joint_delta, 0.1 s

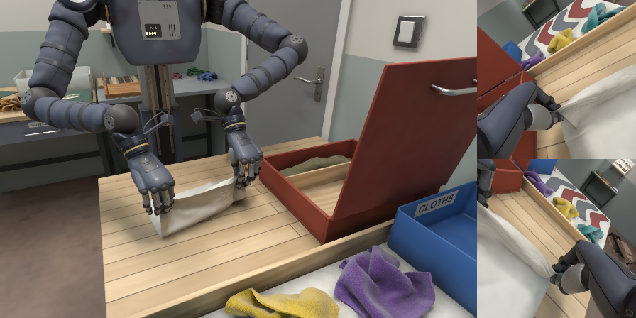R joints 33 27 -46 89 31 -59 26, 583 -115 884, -3 9 -100, 95 30 0, 0, tips 12 41 123, 21 47 125, 4 49 127, -12 47 121, -28 49 109. L joints 65 29 -99 95 26 -67 97, 557 85 884, 2 -7 -100, -99 -16 -1, 0, tips 14 -44 125, 21 -53 126, 4 -50 125, -12 -47 122, -27 -49 110. Torso joints 808. Base. Camera 1165 -195 1304, -81 37 -46, 41 91 1

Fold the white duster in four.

R494504501508494504504500t508533482i497481490m501488492r500500500 L497501499504494498504500t505463480i497523489m501510495r500499500l500500500 B500500500
